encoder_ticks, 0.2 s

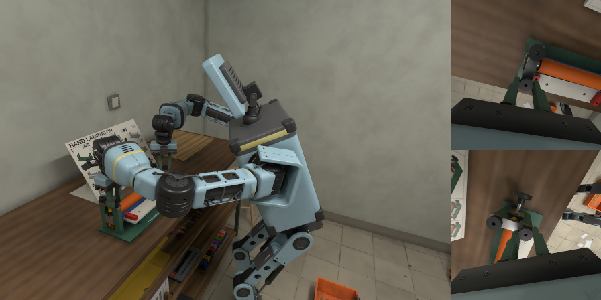R joints 132 16 -97 94 -75 87 156, 475 -25 161, 0 0 -100, -98 -19 0, 27. L joints 122 37 -86 78 93 -98 -158, 591 251 161, 0 0 -100, -32 -95 0, 27. Torso joints 417. Base. Camera 226 1009 719, -2 -91 -41, -100 0 5
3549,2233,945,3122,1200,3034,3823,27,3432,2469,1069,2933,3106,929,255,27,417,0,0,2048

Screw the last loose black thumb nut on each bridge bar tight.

3544,2235,951,3119,1195,3040,3752,37,3431,2469,1071,2933,3105,927,323,37,417,0,0,2048
